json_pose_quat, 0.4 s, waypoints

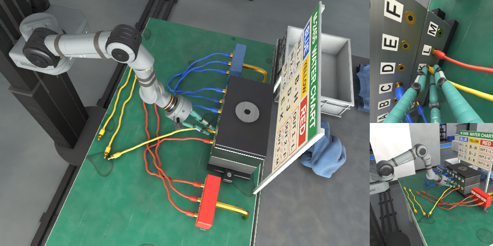R 749 -101 73, 81 -1 -58, -30 -86 -41, 21. Base. Camera 717 -647 1081, -6 48 -88, 97 23 6
{"arm": {"position": [0.749, -0.101, 0.073], "rotation": [0.117, -0.858, 0.237, -0.441], "gripper": 0.021}, "base": [0.000, 0.000, 0.000]}

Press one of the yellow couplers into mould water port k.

{"arm": {"position": [0.747, -0.099, 0.074], "rotation": [0.119, -0.859, 0.234, -0.440], "gripper": 0.036}}
